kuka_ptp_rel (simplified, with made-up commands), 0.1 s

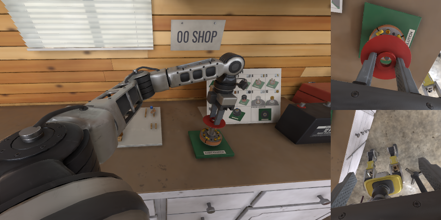R joints 137 27 -84 87 -46 116 -107, 326 -104 433, 0 0 -100, 0 -100 0, 110. L joints 85 43 -73 85 85 -104 5, 504 247 147, -1 1 -100, -59 -81 0, 34. Torso joints 452. Base. Head 50 33. Camera 97 68 445, 54 64 -54, 77 -64 0

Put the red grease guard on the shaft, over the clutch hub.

R: PTP_REL {A1 -0.03, A2 0.11, A3 0.00, A4 0.04, A5 -0.02, A6 0.01, A7 -0.05}
L: PTP_REL {A1 -0.68, A2 -0.11, A3 -0.24, A4 0.03, A5 -0.45, A6 0.72, A7 0.07}
L: GRIP(0.0)
